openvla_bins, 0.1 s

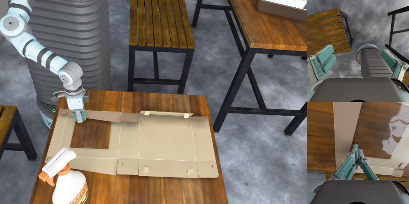R -290 64 1077, -6 69 72, 17 72 -68, 0. L 126 -594 1425, -10 66 74, -15 73 -67, 120. Camera 1610, 10 -66 -74

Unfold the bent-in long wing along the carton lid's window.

128 128 130 128 128 128 0 128 128 128 128 128 128 255
